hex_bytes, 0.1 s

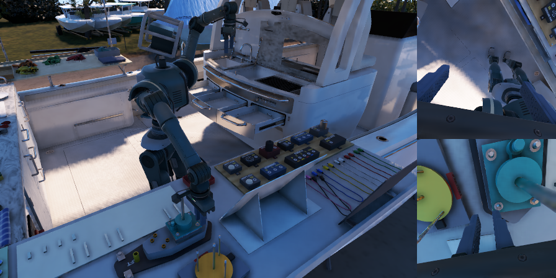R -31 744 694, 0 100 0, -59 0 81, 20. L 115 330 1575, 0 100 0, -31 0 -95, 110. Base. Camera 865, 0 51 86, 100 0 0

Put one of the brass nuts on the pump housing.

8C97987D77FB8017D3D15800800800800800800000800800800
